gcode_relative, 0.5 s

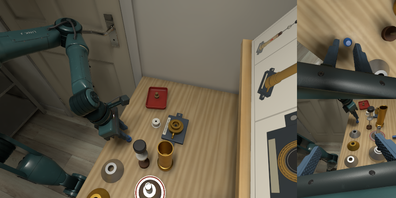R 443 -90 281, -22 88 -41, 97 26 4, 110. L 403 329 56, 30 18 -94, 51 -86 0, 30. Base. Camera 625 95 591, -28 58 -77, 94 35 -7

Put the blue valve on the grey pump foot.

T2 G91 G1 X3.5 Y0.1 Z-13.6
